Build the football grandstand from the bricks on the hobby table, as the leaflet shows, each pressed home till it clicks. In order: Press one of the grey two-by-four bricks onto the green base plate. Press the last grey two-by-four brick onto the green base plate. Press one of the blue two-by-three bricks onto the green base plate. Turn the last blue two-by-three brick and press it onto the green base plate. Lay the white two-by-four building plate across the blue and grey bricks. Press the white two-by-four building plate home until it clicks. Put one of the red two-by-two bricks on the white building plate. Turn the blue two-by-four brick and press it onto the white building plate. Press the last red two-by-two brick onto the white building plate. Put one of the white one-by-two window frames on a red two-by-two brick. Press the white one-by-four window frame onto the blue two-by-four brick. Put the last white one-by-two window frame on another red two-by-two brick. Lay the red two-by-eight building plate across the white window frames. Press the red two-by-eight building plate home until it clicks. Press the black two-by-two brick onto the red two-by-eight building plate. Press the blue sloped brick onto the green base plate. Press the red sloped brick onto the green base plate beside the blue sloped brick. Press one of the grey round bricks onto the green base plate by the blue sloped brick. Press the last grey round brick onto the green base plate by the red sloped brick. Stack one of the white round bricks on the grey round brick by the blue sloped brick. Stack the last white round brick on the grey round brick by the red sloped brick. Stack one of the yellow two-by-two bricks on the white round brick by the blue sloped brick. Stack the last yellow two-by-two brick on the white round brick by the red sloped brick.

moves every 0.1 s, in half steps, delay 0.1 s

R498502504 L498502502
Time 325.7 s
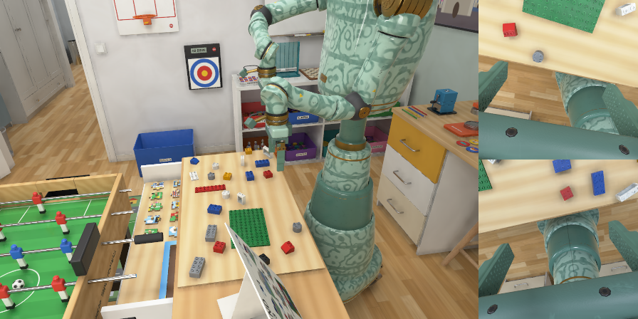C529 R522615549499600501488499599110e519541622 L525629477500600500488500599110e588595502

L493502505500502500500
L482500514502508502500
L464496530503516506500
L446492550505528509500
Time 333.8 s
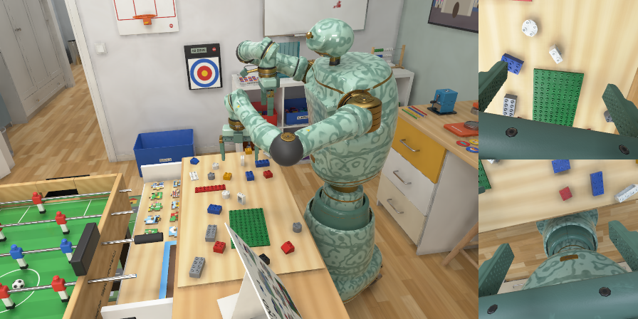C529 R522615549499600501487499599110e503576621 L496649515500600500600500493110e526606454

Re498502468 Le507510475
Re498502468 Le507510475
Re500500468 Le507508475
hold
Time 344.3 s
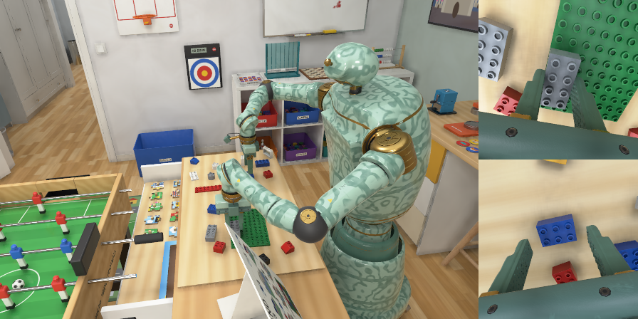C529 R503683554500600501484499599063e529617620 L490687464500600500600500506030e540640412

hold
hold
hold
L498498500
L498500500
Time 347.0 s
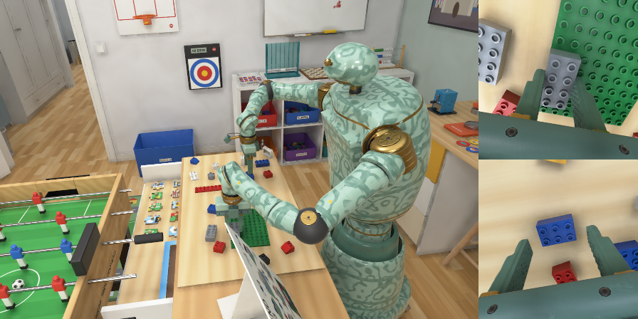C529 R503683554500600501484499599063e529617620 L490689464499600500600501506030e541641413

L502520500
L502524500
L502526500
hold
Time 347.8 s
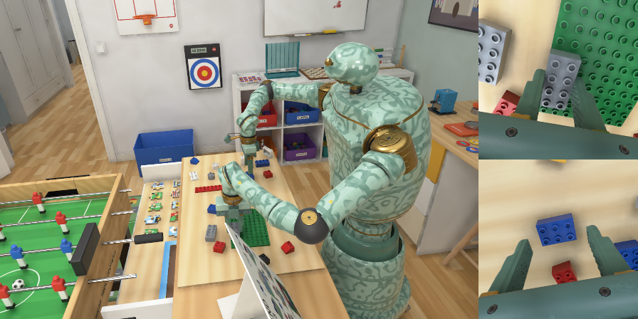C529 R503683554500600501484499599063e529618620 L490689464499600500600501506030e541641413

L502492500500500502500
L502496500
L500502500
L500504500
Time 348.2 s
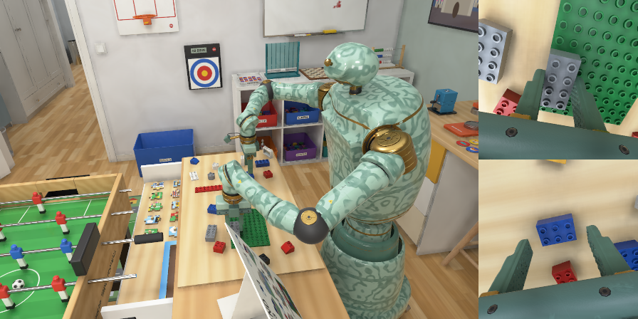C529 R503683554500600501484499599063e529617620 L490689465499600500600501506030e541641412

L500506500
L502510500
L502512500
L500518500
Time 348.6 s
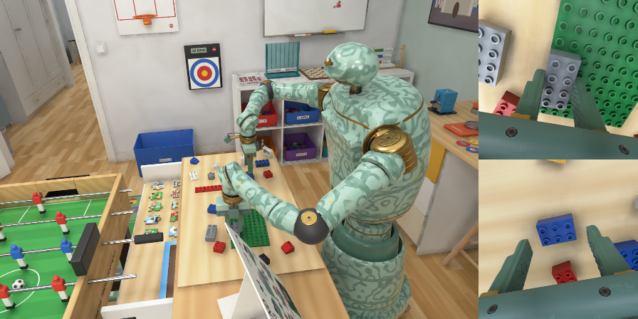C529 R503683554500600501484499599063e529617620 L490689465498600500600502505030e541641413

L500522500
hold
hold
L502508500
L502502500500500500510
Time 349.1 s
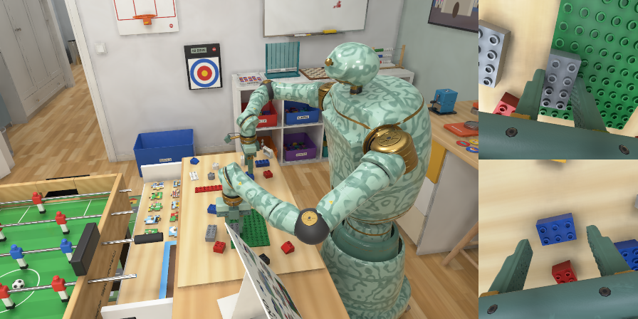C529 R503683554500600501484499599063e529617620 L490690465498600500600502505030e541642413

L502500500500500500508
hold
hold
L500496500
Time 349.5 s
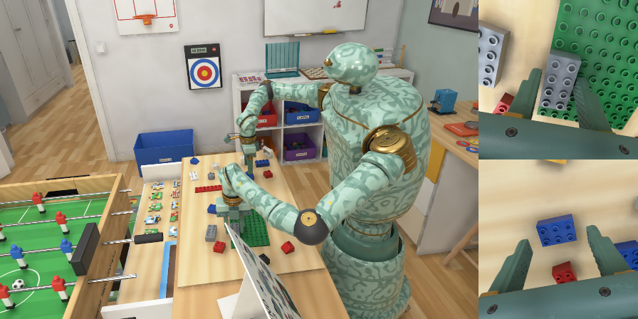C529 R503683554500600501484499599063e529617620 L490690465498600500600502505038e541642413

L500482500
L500468500
L492466499500502500500
L480476500500504498500
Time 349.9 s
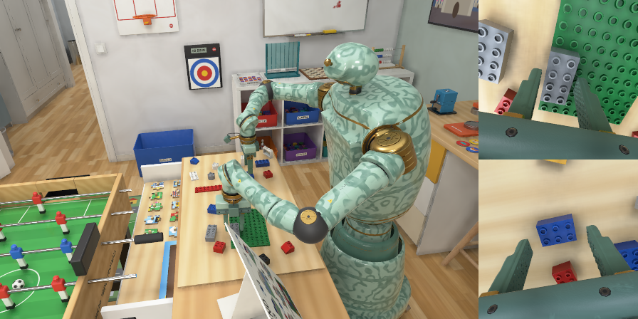C529 R503683554500600501484499599063e529617620 L489686465498600500600502505038e540638412

L458486501500508498500
L441494503500512498509
L433498504500512500500
L435500503500512500500
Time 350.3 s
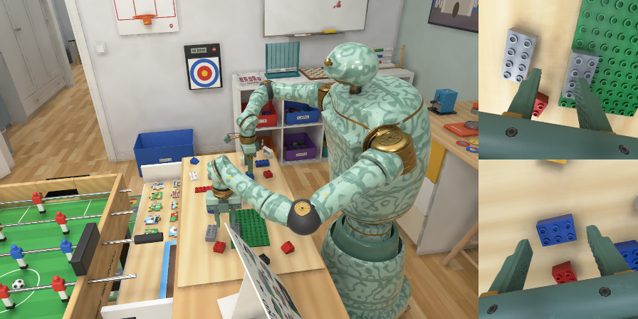C529 R503683554500600501484499599063e529617620 L479683465500600500600500498047e535636421

L452500500502510500500
L470498501502506502500
L486498500
hold
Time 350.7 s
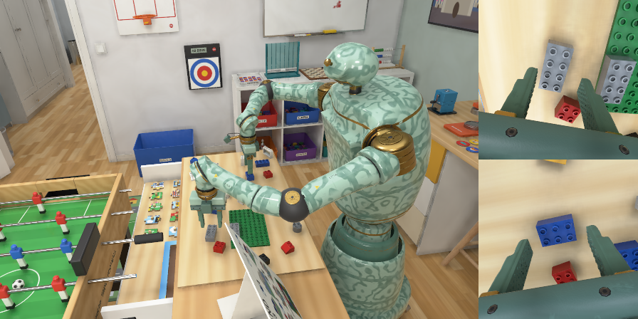C529 R503683554500600501484499599063e529617620 L470683465501600501600499492047e532635428

hold
hold
L502512500498502500500
L502524500
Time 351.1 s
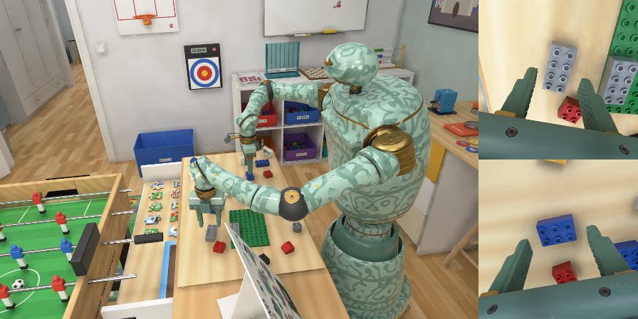C529 R503683554500600501484499599063e529617620 L469684465500600501600500492047e532635428

L500532502
L500532502
L502524500
L502510500
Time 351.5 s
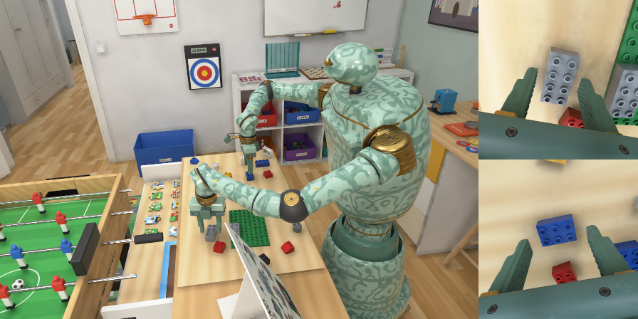C529 R503683554500600501484499599063e529617620 L469691465501600500600499491047e532638429

hold
hold
L500500500500500500460
L500500498500500500460
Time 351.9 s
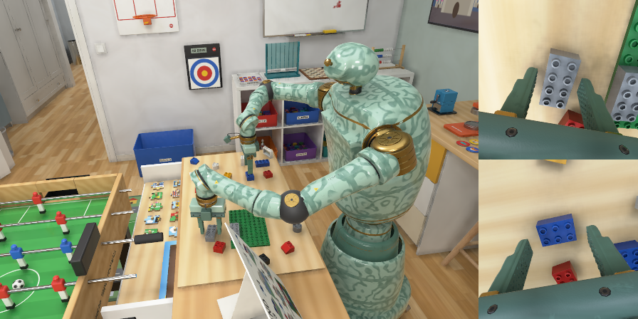C529 R503683554500600501484499599063e529617620 L469691465500600500600500491033e532639430

L502498500500500500467
L502498500
hold
hold
L507482505
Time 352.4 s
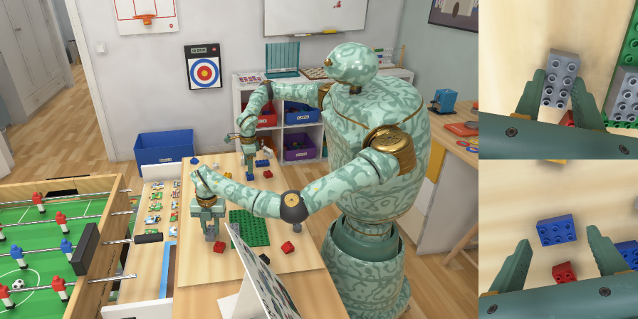C529 R503683554500600501484499599063e529617620 L469691465501600500600499491030e532639429

L520462514500496502500
L542444533500492502500
L563440548500488498500
L572458555500486498500
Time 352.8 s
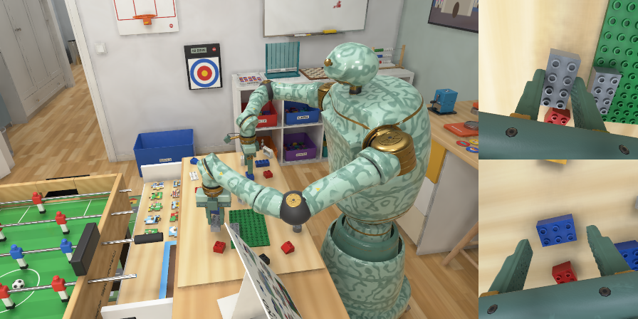C529 R503683554500600501484499599063e529617620 L478681472499600500600501497030e533635425

L568482552500486498500e503496492
L550498536500490498500
L528506521500494498500
L511516509
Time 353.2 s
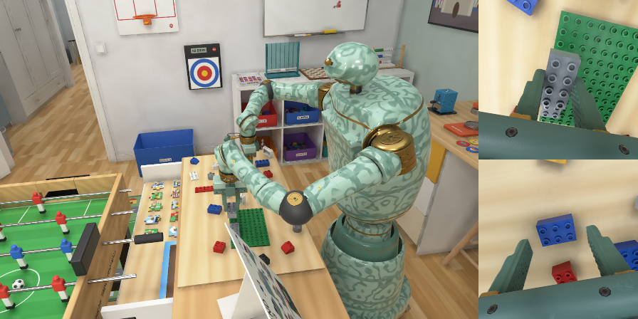C529 R503683554500600501484499599063e529617620 L488679480499600500600501505030e533635423

L504520502
L502512500
hold
hold
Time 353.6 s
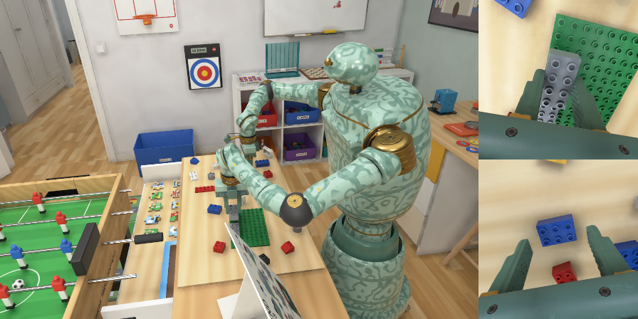C529 R503683554500600501484499599063e529617620 L489682481500600500600500505030e534637424

L500506502
L500514502500498500500
L500518500
L500520500
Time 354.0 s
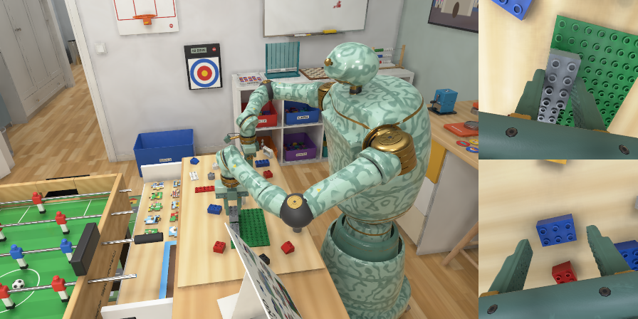C529 R503683554500600501484499599063e529617620 L489684481500600500600500506030e534638424

L500520500
L502516498
L500512498
L500508500
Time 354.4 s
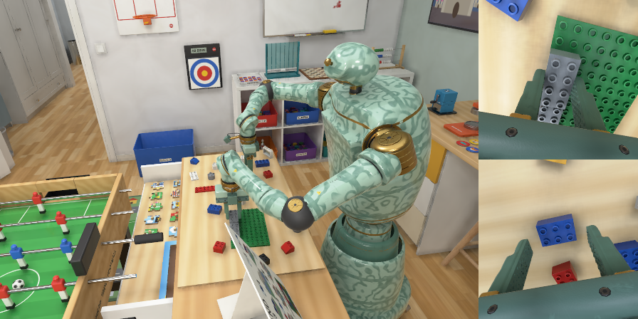C529 R503683554500600501484499599063e529617620 L489689481500600500600500506031e535641425

L502510500
L502514500
L500520500
L500524500
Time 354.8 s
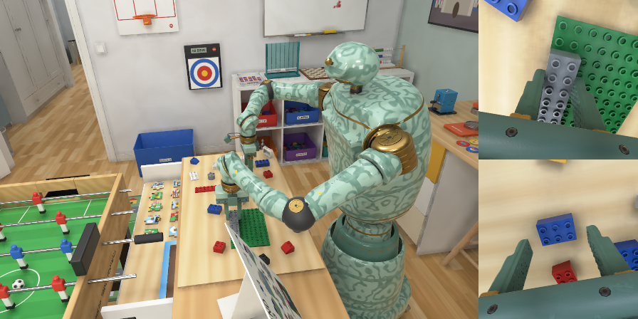C529 R504683554500600501484499599063e529617620 L489690481499600500600501506030e535641425

hold
hold
L502510500
L502502500500500500510
L502500500500500500508
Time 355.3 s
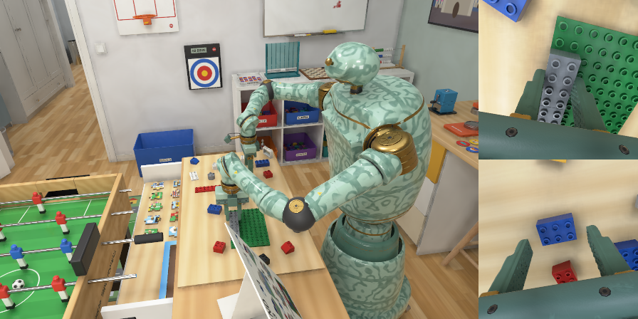C529 R503683554500600501484499599063e529617620 L489690481500600500600500506035e535642425

R502500500 L500494500
R504510498 L502480498
R504524498 L504464496
R504532498 L512454483500504500500
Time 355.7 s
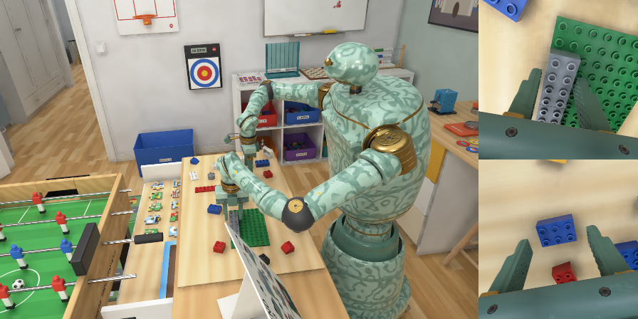C529 R503684554500600501484499599063e529618620 L489688481500600500600500506038e535641425

R502534498500502500500 L524456467500506500525
R502524498 L541472442500510500500e525492437
R502510498500500500460 L555490422500514498500e545504421
R500502498500500500460 L565498411500516498500e558504412
